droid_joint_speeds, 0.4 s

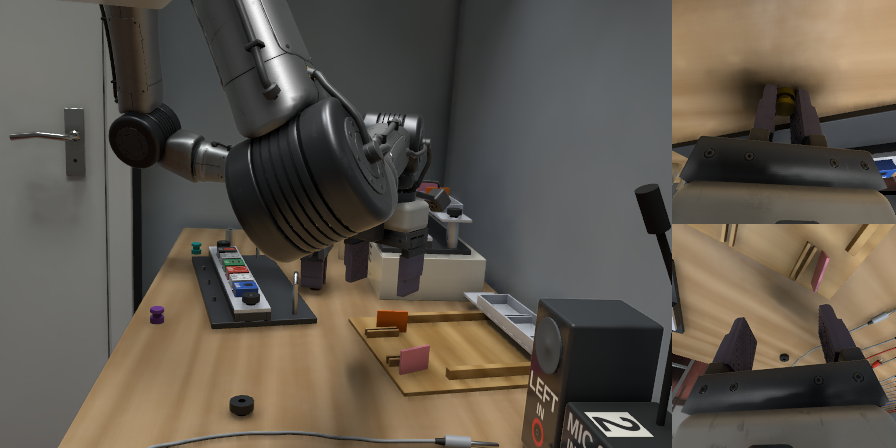R joints 14 31 -53 114 29 -96 25, 329 -139 123, 0 0 -100, 53 -85 0, 69. L joints 1 22 -33 95 19 -84 2, 350 192 19, 1 0 -100, -50 -86 0, 19. Torso joints 551. Camera -14 -864 362, 35 91 -21, 94 -34 6

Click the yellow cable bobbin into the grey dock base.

[0.00, 0.00, 0.00, 0.00, 0.00, 0.00, 0.00, 0.27, -0.02, 0.05, 0.03, 0.20, 0.03, -0.15, 0.04, 1.00, 0.000]
